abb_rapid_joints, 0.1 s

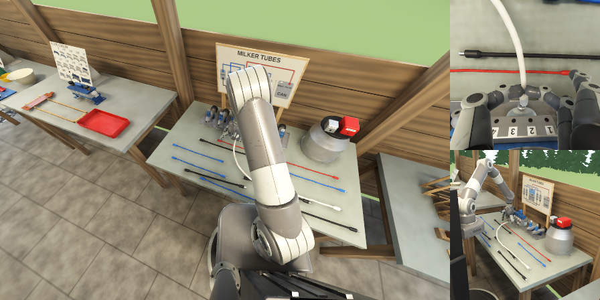R joints -24 46 -18 99 15 40 -89, 634 108 69, 7 3 -100, 35 94 5, 1, tips 0 -15 158, 30 94 177, 0 9 160, -30 94 177. Torso joints 826. Base. Head 2 56. Camera 12 159 863, 56 2 -83, 3 -100 0
MoveAbsJ [-24.0,46.0,-18.0,99.5,15.0,39.5,-88.8], vmax, fine, tool0;
g_MoveTo 0.9;
Set_thumb [0.0,-14.7,158.1];
Set_index [30.3,94.2,176.6];
Set_middle [0.0,9.4,160.5];
Set_ring [-30.3,94.1,176.8];
Set_torso [826.2];
Set_base [0.0,0.0,0.0];
Set_head [2.0,56.0];

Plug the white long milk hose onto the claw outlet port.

MoveAbsJ [-24.2,48.9,-16.7,101.8,20.6,24.7,-85.5], vmax, fine, tool0;
g_MoveTo 0.0;
Set_thumb [0.0,3.4,145.6];
Set_index [30.3,93.6,176.5];
Set_middle [0.0,-19.1,139.0];
Set_ring [-30.3,94.0,176.6];
Set_base [0.2,0.0,0.0];
Set_head [2.0,55.9];
